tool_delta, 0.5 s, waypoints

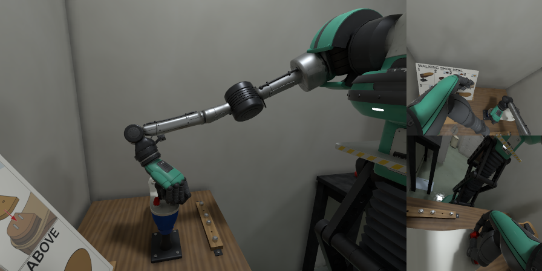R -80 326 499, 0 100 1, 94 0 -35, 6, tips 17 32 106, 18 62 108, 7 44 74, -10 40 66, -22 39 60. L -37 -152 229, -13 68 72, 85 -29 43, 96, tips 15 12 123, 21 -106 124, 4 -106 125, -13 -107 122, -28 -104 102. Base. Camera 494, 1 24 97, 100 -2 0

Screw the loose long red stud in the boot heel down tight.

R502498501500501608494t501506497i502492496m500500495r500500495l502501495 L500500500500500500500 B499501501
